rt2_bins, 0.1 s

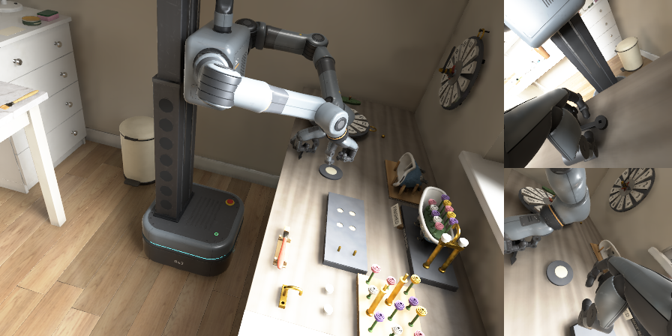R 542 -224 878, 0 -1 -100, 71 70 0, 11, tips 17 27 108, 26 65 109, 6 44 74, -13 40 67. L 434 -23 758, 0 0 -100, 98 19 0, 11, tips 17 -27 107, 26 -66 108, 6 -44 74, -13 -40 66. Base. Camera 391 -1237 1530, -10 79 -60, 96 23 15

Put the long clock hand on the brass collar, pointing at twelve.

0 128 128 128 128 128 128 225 128 128 128 128 128 128 128 128 128 128 128 128 128 128 128 128 128 128 238 128 128 128 128 128 128 128 128 128 128 128 128 128 128 128
